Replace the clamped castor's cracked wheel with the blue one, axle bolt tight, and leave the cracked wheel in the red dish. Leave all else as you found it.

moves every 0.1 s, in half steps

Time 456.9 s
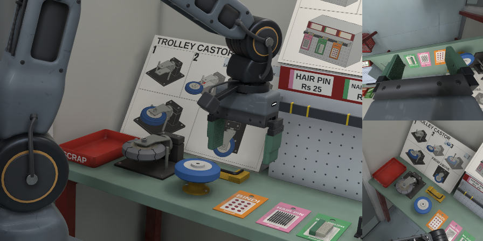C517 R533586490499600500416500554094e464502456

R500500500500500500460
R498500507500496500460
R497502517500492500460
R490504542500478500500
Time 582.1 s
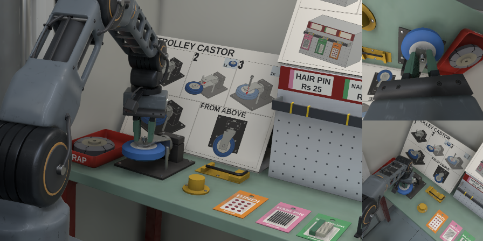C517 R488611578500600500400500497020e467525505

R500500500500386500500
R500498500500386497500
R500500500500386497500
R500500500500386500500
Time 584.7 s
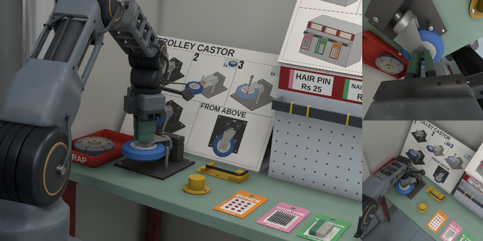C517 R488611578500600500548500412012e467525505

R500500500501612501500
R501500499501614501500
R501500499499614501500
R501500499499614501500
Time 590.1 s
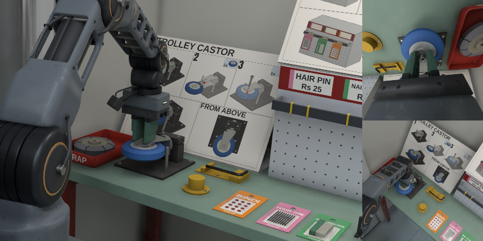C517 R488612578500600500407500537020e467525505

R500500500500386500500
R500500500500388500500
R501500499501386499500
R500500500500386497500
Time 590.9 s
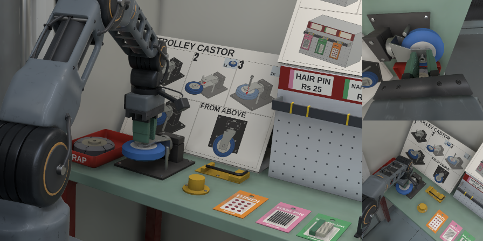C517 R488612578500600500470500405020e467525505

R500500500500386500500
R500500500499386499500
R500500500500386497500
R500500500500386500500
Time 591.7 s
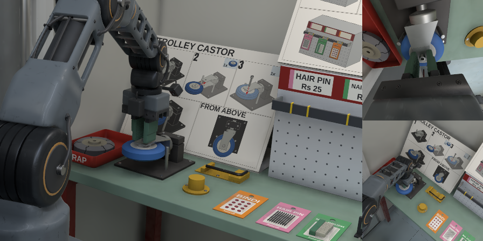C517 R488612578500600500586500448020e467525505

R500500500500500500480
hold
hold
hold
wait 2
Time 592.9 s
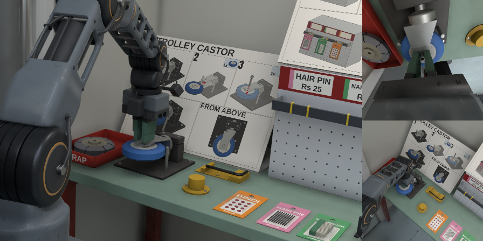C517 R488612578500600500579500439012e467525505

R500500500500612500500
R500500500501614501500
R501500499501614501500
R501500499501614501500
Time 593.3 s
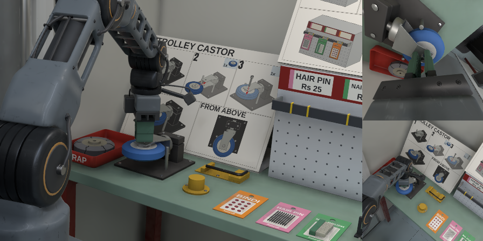C517 R488612578500600500510500400012e467525505

R501500499499614501500
R501500499499614501500
R501500499499614501500
R500500497500614500500
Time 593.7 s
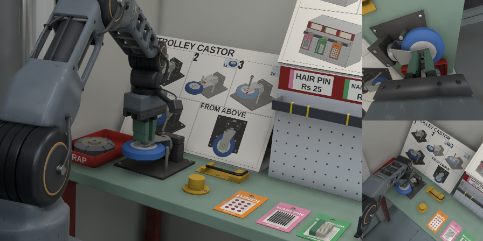C517 R488612579500600500434500425012e467525505

R500500497500614500500
R500500497500614503500
R500500497500614503500
R500500497500614503500
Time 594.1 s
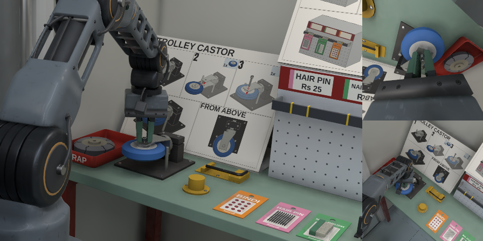C517 R488612579500600500400500498012e467525505

R499500496499614501500
R499500496499614501500
R499500496499612501500
R499500496500614503500
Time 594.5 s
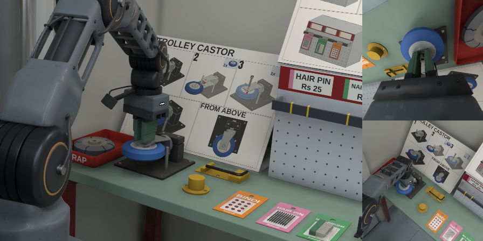C517 R488612579500600500431500572012e467525505

R497500497500614503500
R497500497500614503500
R497500497499612501500
R497500497500614500500
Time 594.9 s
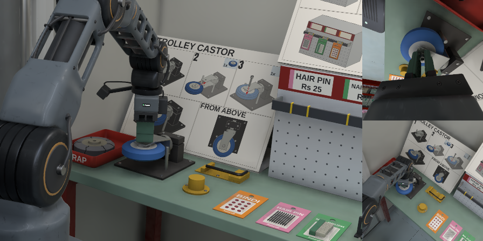C517 R488612578500600500505500600012e467525505

R499500499500614500500
R499500499500612503500
R499500499500614503500
R497500500501614501500
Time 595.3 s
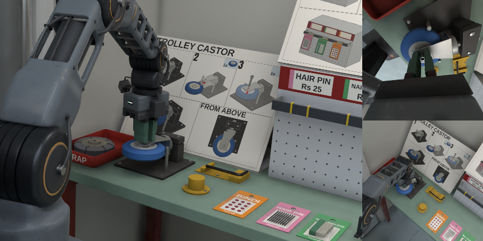C517 R488612578500600500577500564012e467525505

R497500500500614500500
R497500500501606501500
R500500500501568501500
hold
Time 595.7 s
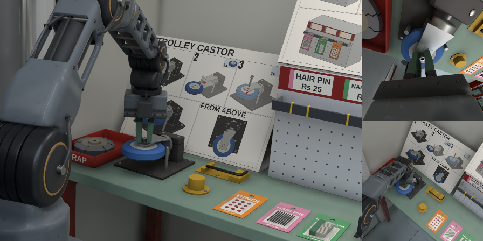C517 R488612578500600500600500500012e467525505

R500500500499504501500
hold
R500500500500500500500
hold
hold
R500500500500500500510
R500500500500500500508
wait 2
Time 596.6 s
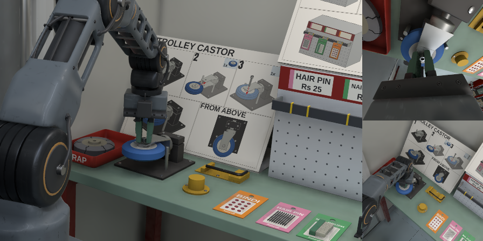C517 R488612578500600500600500498012e467525505

hold
hold
hold
hold
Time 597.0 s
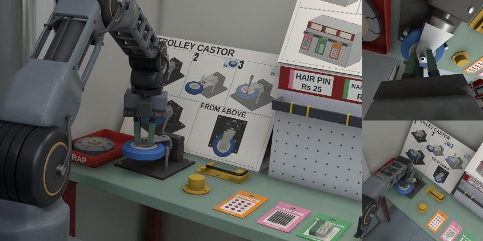C517 R488612578500600500600500498020e467525505

R500500500500492500500
R500500500500454500500
R500500500500412500500
R500500500500392500500
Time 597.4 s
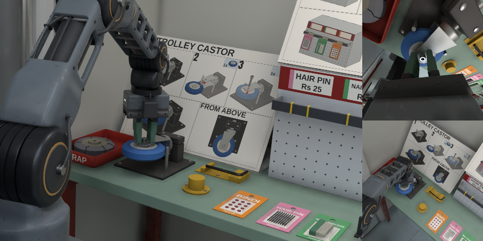C517 R488612578500600500592500539020e467525505

R500500500499388499500
R500500500500386497500
R500500500501386499500
R500498500500388500500
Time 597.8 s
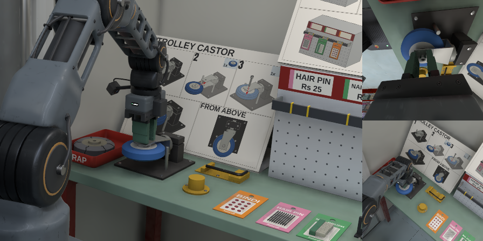C517 R488612578500600500534500594020e467525505

R500500500499386499500
R500500500499386499500
R500500500500386500500
R500500500500386500500
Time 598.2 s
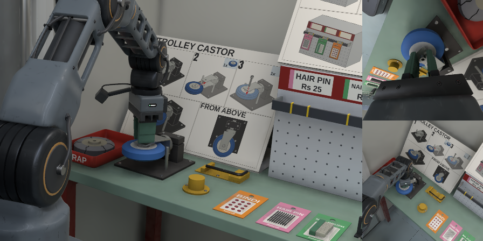C517 R488612578500600500454500589020e467525505

R500500500500388500500
R500500500499386499500
R500500500499386499500
R500500500500386500500
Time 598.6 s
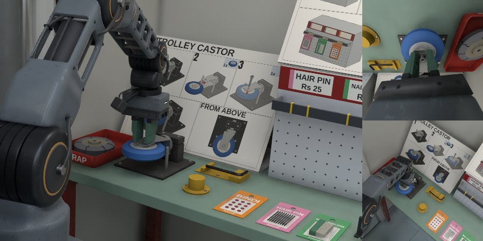C517 R488612578500600500404500527020e467526505

R500500500500388500500
R501500499501386499500
R500500500501386499500
R500498500499386499500
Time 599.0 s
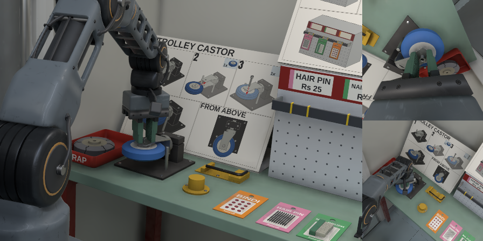C517 R488612578500600500414500448020e467525505

R500500500499386499500
R500500500500386500500
R500500500501386499500
R500500500501388499500
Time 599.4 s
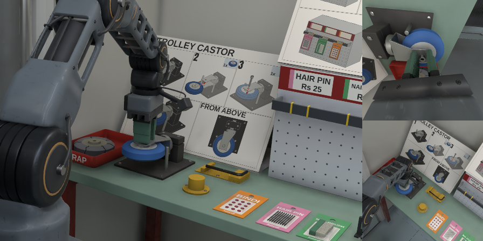C517 R488612578500600500480500402020e467525505

R500500500499386499500
R500500500499386499500
R500500500500386500500
R500500500500386500500
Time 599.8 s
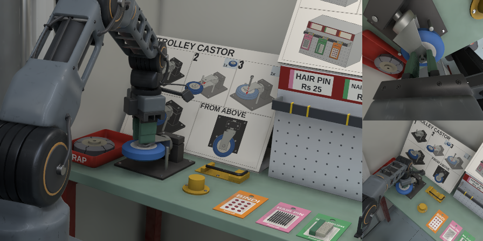C517 R488612578500600500558500419020e467526505

R501500499501394499500
R500500500501432499500
hold
hold
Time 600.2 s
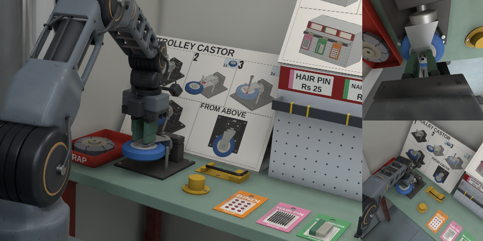C517 R488612578500600500586500448020e467525505

R500500500500500500480
hold
hold
hold
hold
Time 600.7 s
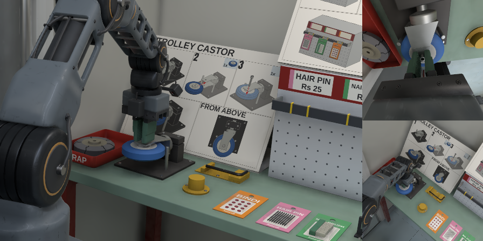C517 R488612578500600500586500449012e467525505

hold
hold
hold
R500500500499546501500
R500500500499592501500
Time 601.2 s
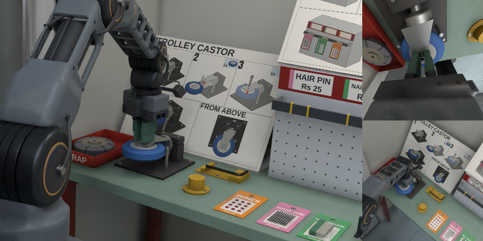C517 R488612578500600500573500431012e467525505

R500500500500614500500
R500500500500614500500
R501500499501614501500
R501500499501614501500
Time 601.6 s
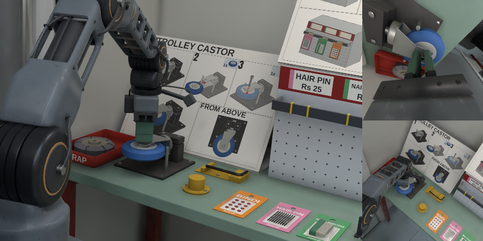C517 R488612578500600500499500400012e467525505

R501500499501612501500
R501500499499614501500
R500500497499614501500
R500500497500610500500
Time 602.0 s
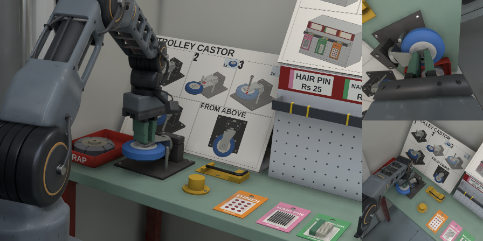C517 R488612579500600500426500432012e467525505

R500500497500582500500
R500500497499554501500
R500500497499540501500
R500500497500538500500
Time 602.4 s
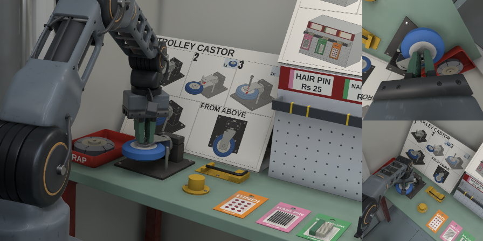C517 R488612579500600500406500467012e467526505

R500500497500538500500
R500500497500542500500
R500500497500568503500
R500500497500596503500
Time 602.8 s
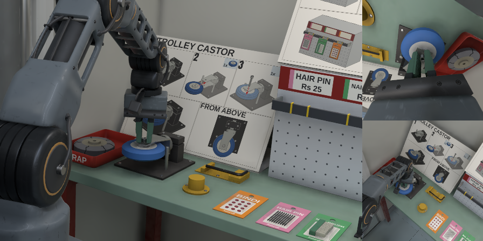C517 R488612579500600500400500509012e467525505

R500500497499610501500
R500500497499612501500
R500500497501614501500
R499500499501608501500
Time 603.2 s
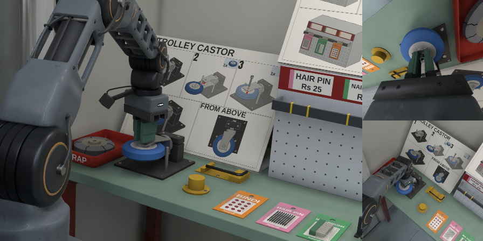C517 R488612578500600501438500579012e467525505

R499500499499582501500
R499500499499556501500
R499500499500542500500
R499500499500538500500
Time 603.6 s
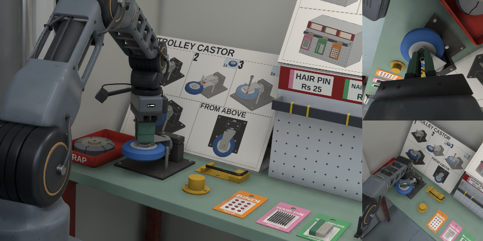C517 R488612578501600500475500597012e467526505

R499500499501536501500
R499500499501542501500
R499500499499568501500
R499500499499596501500
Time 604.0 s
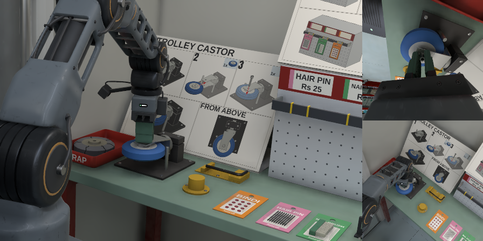C517 R488612578500600500516500599012e467526505

R499500499501610501500
R499500499501612501500
R499500499501614501500
R499500499500614503500
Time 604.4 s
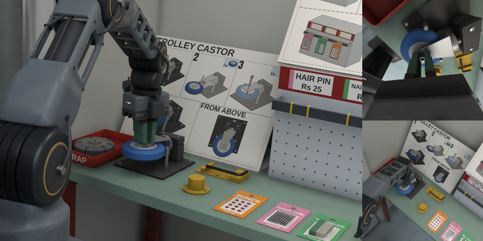C517 R488612578500600500583500556012e467525505

R499500499500614503500
R499500499499606501500
R499500499500568500500
R499500499500526500500
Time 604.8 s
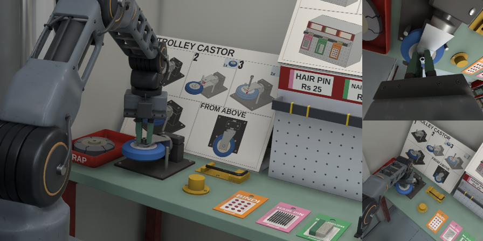C517 R488612578500600500600500498012e467525505

hold
hold
R500500500500500500510
R500500500500500500508
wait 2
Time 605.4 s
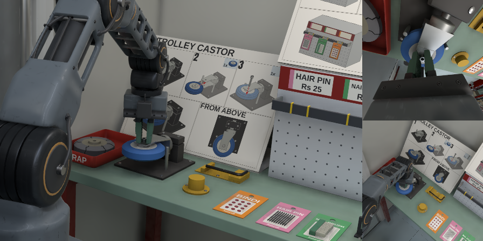C517 R488612578500600500600500498014e467525505

hold
hold
R500500500500492500500
R500500500500458500500
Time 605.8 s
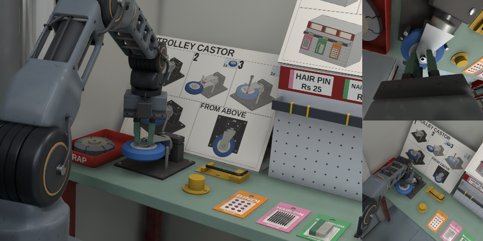C517 R488612578500600500600500503020e467525505

R500500500499422499500
R500500500499402499500
R500500500500398500500
R500500500500398500500
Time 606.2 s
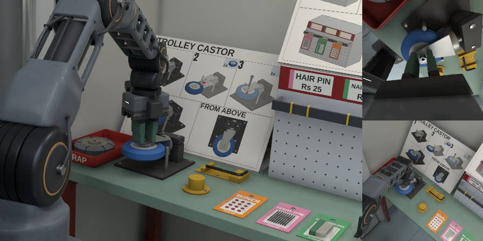C517 R488612578500600500575500566020e467526505

R500500500500398500500
R500500500500398500500
R500500500500396500500
R501500499500396497500
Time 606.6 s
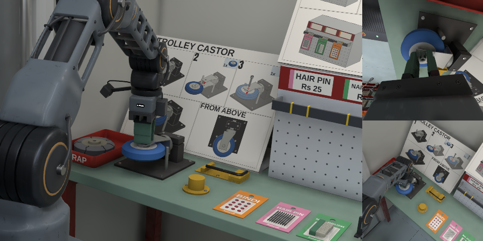C517 R488612578500600500510500599020e467526505

R500500500500398497500
R500498500500398500500
R500500500500398500500
R500500500499398499500
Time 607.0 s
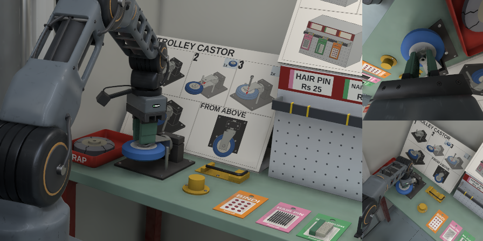C517 R488612578500600500440500580020e467525505

R500500500499398499500
R500500500500398500500
R501500499500398500500
R500500500500398500500
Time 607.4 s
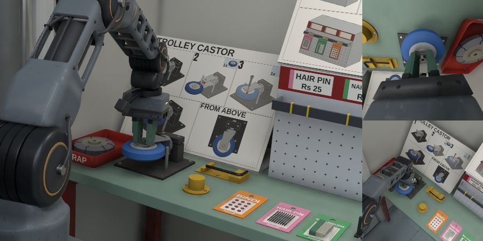C517 R488612578500600500402500519020e467525505

R500500500499404499500
R500500500501438499500
hold
R500498500500496500500
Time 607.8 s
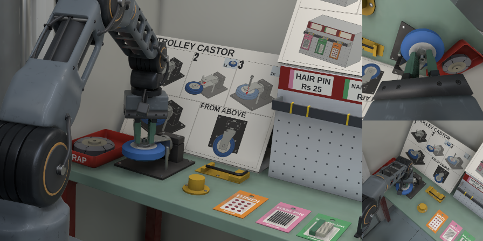C517 R488612578500600501402500482020e467525505

R500500500499500499480
hold
hold
hold
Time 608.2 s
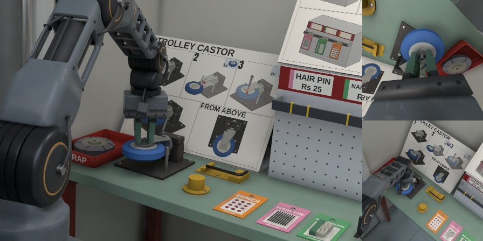C517 R488612578501600500402501482014e467525505

hold
hold
hold
hold
R499500499500542503500
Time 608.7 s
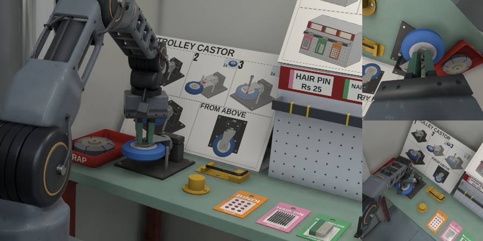C517 R488612578501600500401501485012e467525505

R499500499500582503500
R500500500500602503500
R500500500500602500500
R500500500500604500500
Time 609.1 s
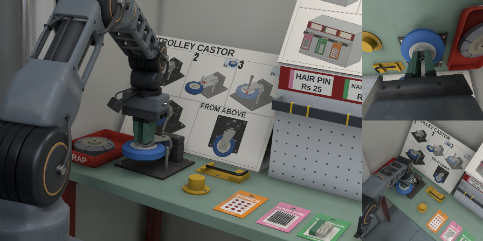C517 R488612578500600500416500554012e467526505

R500500500501604501500
R500500500501602501500
R500500500501602501500
R500500500501602501500
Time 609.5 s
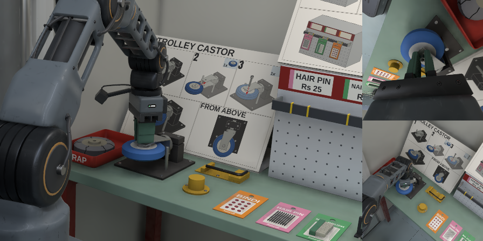C517 R488612578500600500474500597012e467526505

R499498499501602501500
R499498499500602503500
R501498499499602501500
R503500497500602500500
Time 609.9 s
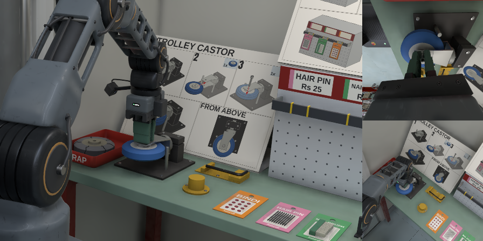C517 R488612578500600500546500589012e467526505

R500500497500600500500
R500500500500496500500
hold
hold
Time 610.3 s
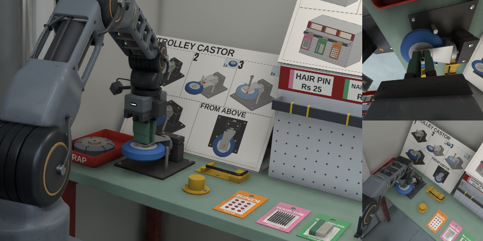C517 R488612578500600500552500585012e467526505

hold
hold
R500500500500500500514
hold
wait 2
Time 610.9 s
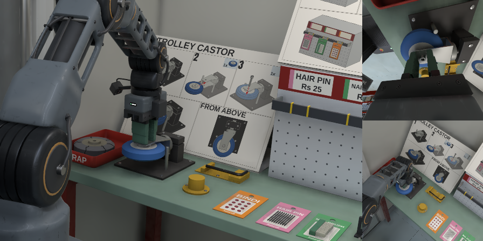C517 R488612578500600500552500585026e467526505

hold
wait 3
R500496500
R503492500500496500500
R510486499500480500500
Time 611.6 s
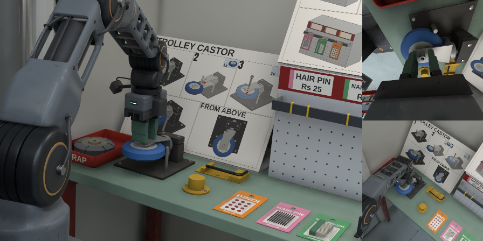C517 R488611578500600500550500587026e467525505

R518484499500460500500
R530490499500436500500
R540496501499416499500
R547502500499406499500
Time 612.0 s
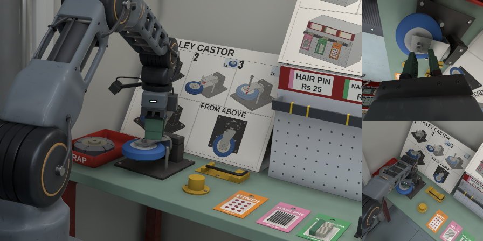C517 R495610579500600500502500600026e469526505

R547502500500400500500
R545502498500400500500
R547502500499400499500
R547500500500400497500
